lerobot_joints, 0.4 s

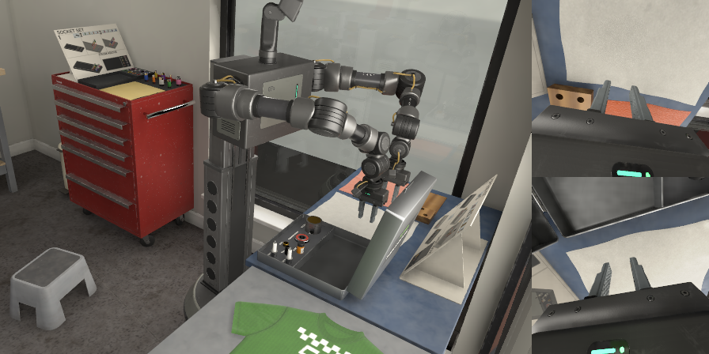R joints 96 -13 -123 74 -55 15 84, 511 66 85, -1 6 -100, -99 -11 0, 34. L joints 94 36 -117 106 -63 -3 75, 492 255 85, 1 -5 -100, -99 -11 0, 34. Torso joints 775. Base. Camera 1135 -1215 916, -58 67 -45, 73 68 7
{"right_j1.pos": 95.7, "right_j2.pos": -13.5, "right_j3.pos": -122.9, "right_j4.pos": 73.9, "right_j5.pos": -54.9, "right_j6.pos": 14.7, "right_j7.pos": 84.3, "right_grip.pos": 31, "left_j1.pos": 93.8, "left_j2.pos": 35.8, "left_j3.pos": -116.6, "left_j4.pos": 106.0, "left_j5.pos": -62.9, "left_j6.pos": -2.9, "left_j7.pos": 74.7, "left_grip.pos": 31, "t1.pos": 774.5, "forward.pos": 0.0, "left.pos": 0.0, "turn_left.pos": 0.0}

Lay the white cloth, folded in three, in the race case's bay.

{"right_j1.pos": 86.0, "right_j2.pos": -15.7, "right_j3.pos": -122.2, "right_j4.pos": 61.6, "right_j5.pos": -57.3, "right_j6.pos": 11.4, "right_j7.pos": 76.0, "right_grip.pos": 31, "left_j1.pos": 87.4, "left_j2.pos": 34.0, "left_j3.pos": -118.6, "left_j4.pos": 97.8, "left_j5.pos": -57.7, "left_j6.pos": -5.1, "left_j7.pos": 68.1, "left_grip.pos": 31, "t1.pos": 773.7, "forward.pos": 0.0, "left.pos": 0.0, "turn_left.pos": 0.0}
